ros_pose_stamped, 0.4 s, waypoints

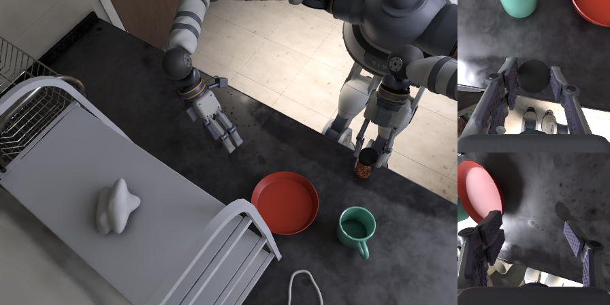R 509 -212 878, 9 48 -87, -15 -86 -49, 80. L 345 106 865, 49 9 -87, 17 -99 0, 41. Camera 819 188 1709, -30 -38 -87, -60 79 -14
right_pose: {position: {x: 0.5091, y: -0.2119, z: 0.8783}, orientation: {x: -0.964, y: 0.086, z: -0.023, w: 0.250}}
right_gripper: {position: 0.0798}
left_pose: {position: {x: 0.3455, y: 0.1065, z: 0.8650}, orientation: {x: -0.963, y: -0.083, z: -0.256, w: 0.023}}
left_gripper: {position: 0.0410}

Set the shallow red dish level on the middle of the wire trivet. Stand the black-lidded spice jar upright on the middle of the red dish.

right_pose: {position: {x: 0.5072, y: -0.2213, z: 0.8802}, orientation: {x: -0.965, y: 0.086, z: -0.021, w: 0.248}}
right_gripper: {position: 0.1197}
left_pose: {position: {x: 0.3455, y: 0.1066, z: 0.8640}, orientation: {x: -0.963, y: -0.083, z: -0.256, w: 0.022}}
left_gripper: {position: 0.0302}
